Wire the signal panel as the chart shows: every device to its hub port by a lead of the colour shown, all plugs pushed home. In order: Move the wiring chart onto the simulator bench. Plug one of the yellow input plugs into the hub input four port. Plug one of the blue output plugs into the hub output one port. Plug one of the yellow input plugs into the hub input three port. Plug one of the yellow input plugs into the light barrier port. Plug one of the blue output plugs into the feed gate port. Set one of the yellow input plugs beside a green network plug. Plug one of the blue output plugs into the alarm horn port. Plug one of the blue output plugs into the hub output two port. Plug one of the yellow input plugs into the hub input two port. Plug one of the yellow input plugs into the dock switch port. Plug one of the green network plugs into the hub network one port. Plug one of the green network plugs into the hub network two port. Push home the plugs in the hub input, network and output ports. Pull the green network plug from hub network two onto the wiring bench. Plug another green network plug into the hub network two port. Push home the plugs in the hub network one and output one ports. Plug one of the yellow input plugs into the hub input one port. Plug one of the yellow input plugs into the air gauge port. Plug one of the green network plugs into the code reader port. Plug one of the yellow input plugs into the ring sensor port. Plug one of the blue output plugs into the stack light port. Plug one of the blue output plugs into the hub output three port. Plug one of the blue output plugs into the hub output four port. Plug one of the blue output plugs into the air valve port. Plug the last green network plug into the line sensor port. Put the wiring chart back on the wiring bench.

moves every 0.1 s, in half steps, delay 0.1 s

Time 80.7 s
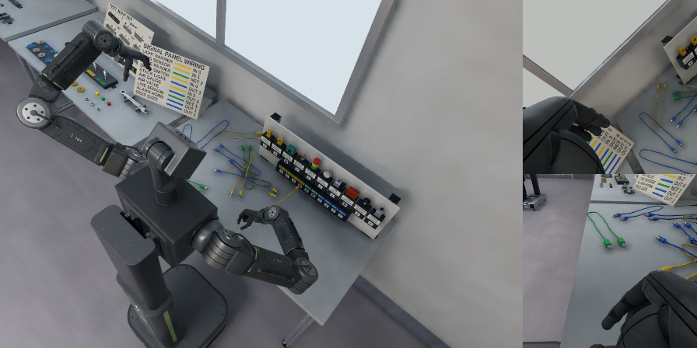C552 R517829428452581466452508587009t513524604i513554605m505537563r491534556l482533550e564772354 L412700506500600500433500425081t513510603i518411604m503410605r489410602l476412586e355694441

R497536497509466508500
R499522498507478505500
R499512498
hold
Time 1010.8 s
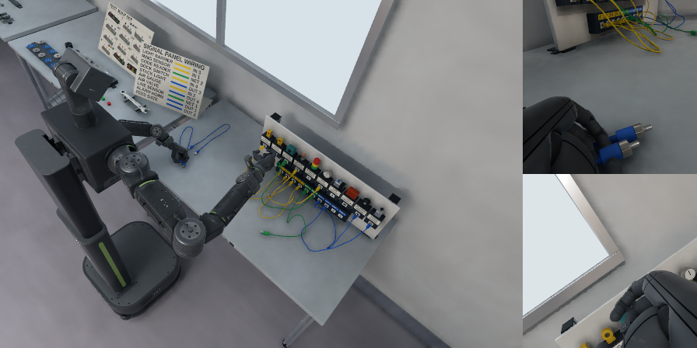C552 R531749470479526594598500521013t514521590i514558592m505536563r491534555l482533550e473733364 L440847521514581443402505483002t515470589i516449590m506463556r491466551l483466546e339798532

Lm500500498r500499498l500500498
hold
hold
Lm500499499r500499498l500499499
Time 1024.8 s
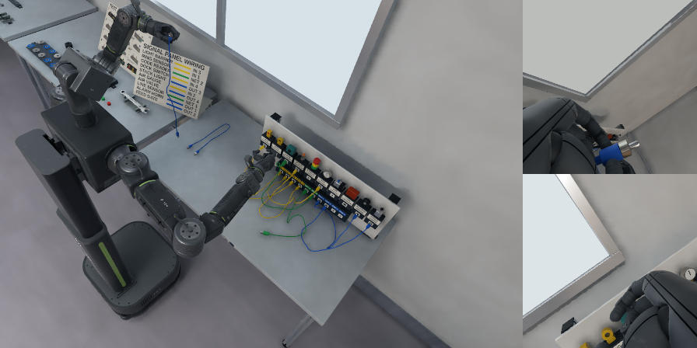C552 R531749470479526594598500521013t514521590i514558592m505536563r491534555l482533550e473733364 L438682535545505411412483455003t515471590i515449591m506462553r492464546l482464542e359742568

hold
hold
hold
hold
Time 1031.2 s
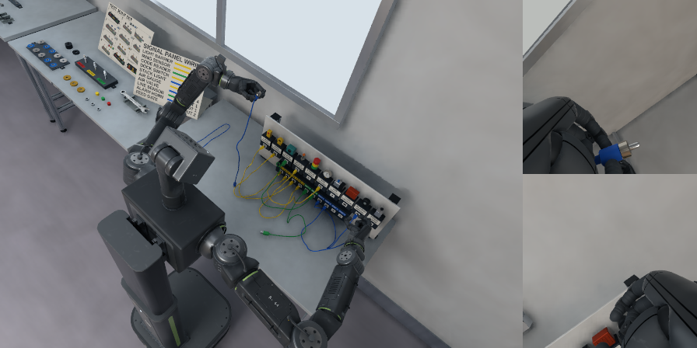C552 R612749400479526594598500522013t514521590i514558592m505536563r491534555l482533550e554733294 L518682465546505411413483454003t514471589i515449591m506462553r492464546l482464542e439742497

hold
hold
hold
hold
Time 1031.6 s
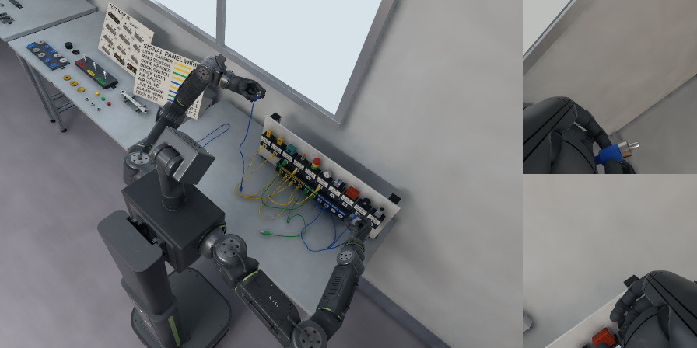C552 R612749400479526594598500522013t514521590i514558592m505536563r491534555l482533550e554733294 L518682465546505411413483454003t514471589i515449591m506462553r492464546l482464542e439742497

hold
hold
hold
Lt500496499i501505498
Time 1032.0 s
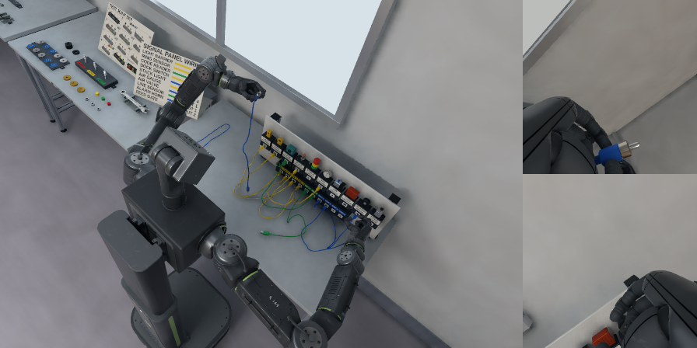C552 R612749400479526594598500522013t514521590i514558592m505536563r491534555l482533550e554733294 L518682465546505411413483454003t514471589i515449591m506462553r492464546l482464542e439742497

hold
hold
hold
hold
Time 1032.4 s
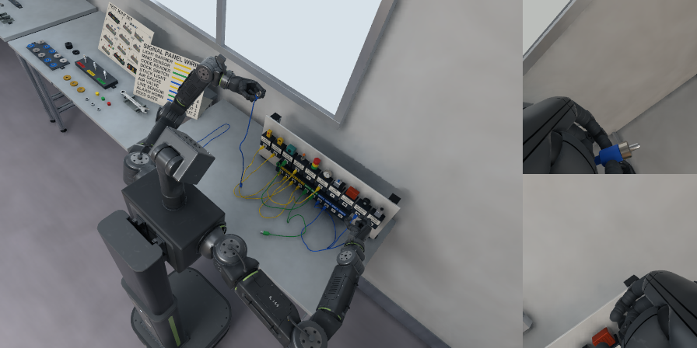C552 R612749400479526594598500522013t514521590i514558592m505536563r491534555l482533550e554733294 L518682465546505411413483454003t514471590i515449591m506462553r492464546l482464542e439742497

hold
hold
hold
hold
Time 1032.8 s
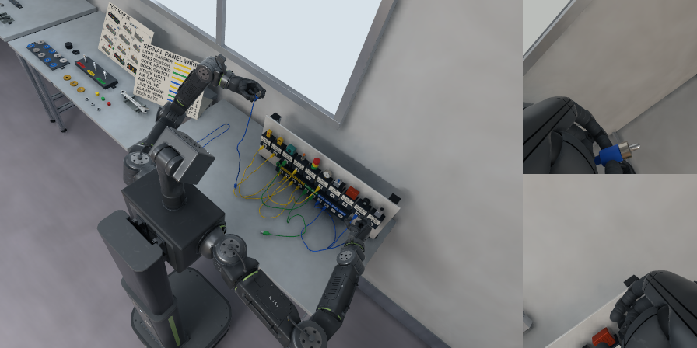C552 R612749400479526594598500522013t514521590i514558592m505536563r491534555l482533550e554733294 L518682465546505411413483454003t514471590i515449591m506462553r492464546l482464542e439742497

hold
hold
hold
hold
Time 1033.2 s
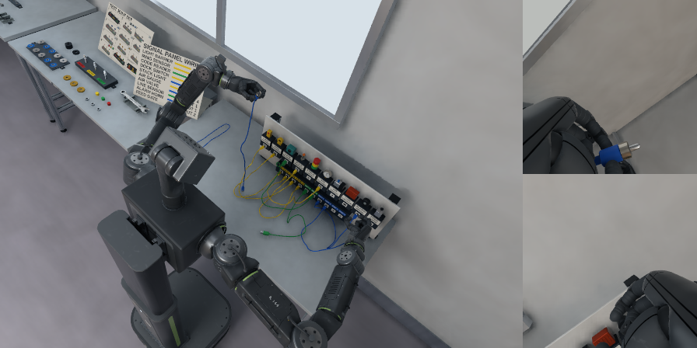C552 R612749400479526594598500522013t514521590i514558592m505536563r491534555l482533550e554733294 L518682465546505411413483454003t514471590i515449591m506462553r492464546l482464542e439742497

hold
hold
hold
hold
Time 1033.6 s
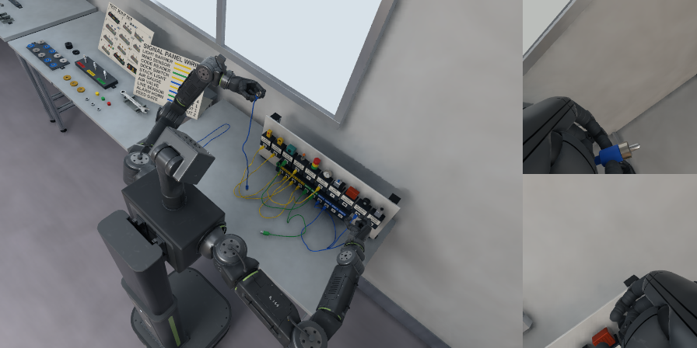C552 R612749400479526594598500522013t514521590i514558592m505536563r491534555l482533550e554733294 L518682465546505411413483454003t514471590i515449591m506462553r492464546l482464542e439742497

hold
hold
hold
hold
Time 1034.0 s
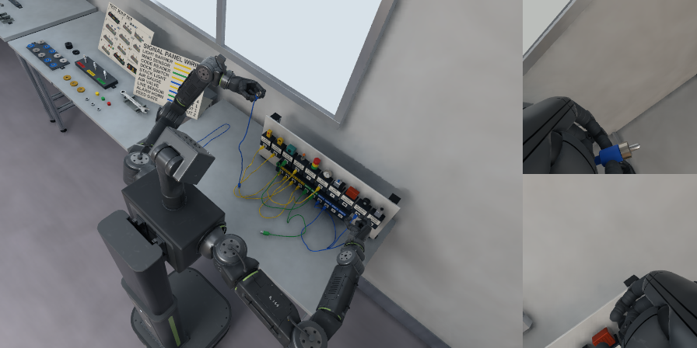C552 R612749400479526594598500522013t514521590i514558592m505536563r491534555l482533550e554733294 L518682465546505411413483454003t514471590i515449591m506462553r492464546l482464542e439742497

hold
hold
hold
hold
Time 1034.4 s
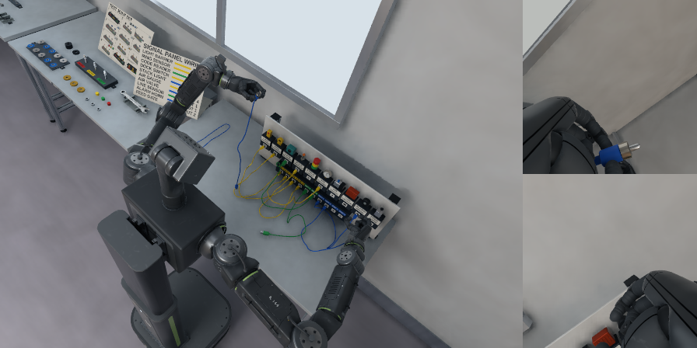C552 R612749400479526594598500522013t514521590i514558592m505536563r491534555l482533550e554733294 L518682465546505411413483454003t514471590i515449591m506462553r492464546l482464542e439742497

hold
hold
hold
hold
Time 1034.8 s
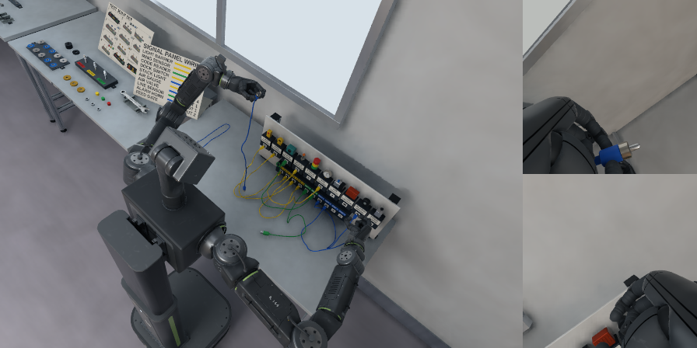C552 R612749400479526594598500522013t514521590i514558592m505536563r491534555l482533550e554733294 L518682465546505411413483454003t514471590i515449591m506462553r492464546l482464542e439742497

hold
hold
hold
hold
